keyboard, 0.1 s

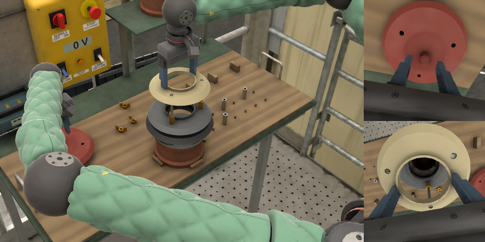R 1 744 1032, 0 100 0, -77 0 -63, 93. L -366 942 1009, 0 100 0, -77 0 -63, 44. Base. Camera 1043, 1 66 75, 100 -1 0

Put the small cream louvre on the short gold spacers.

R> d1 f2 x10
